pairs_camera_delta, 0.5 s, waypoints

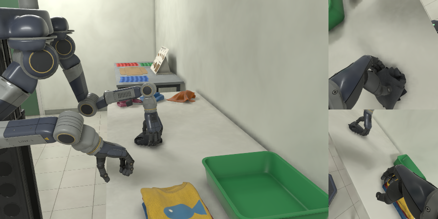R -154 201 877, 8 93 37, 74 -30 60, 41, tips 15 19 124, 21 75 125, 4 75 125, -12 76 122, -27 78 110. L -81 137 1348, -22 72 66, -43 -68 59, 59, tips 15 -10 124, 21 -84 125, 4 -83 126, -12 -84 122, -26 -83 111. Base. Camera 1377, -1 -95 -31

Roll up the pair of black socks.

R: position x=+0 y=+0 z=+0 grip=+1 thumb thumb_x=+0 thumb_y=+0 thumb_z=+0 middle middle_x=+0 middle_y=+0 middle_z=+0 ring ring_x=+0 ring_y=+0 ring_z=+0 little little_x=+0 little_y=+0 little_z=+0 | L: position x=-3 y=+2 z=+6 grip=-17 thumb thumb_x=+0 thumb_y=-7 thumb_z=+0 index index_x=+0 index_y=+10 index_z=+0 middle middle_x=+0 middle_y=+11 middle_z=+0 ring ring_x=+0 ring_y=+10 ring_z=+0 little little_x=-1 little_y=-7 little_z=-2 | base forward=+0 left=+0 turn_left=+0.0
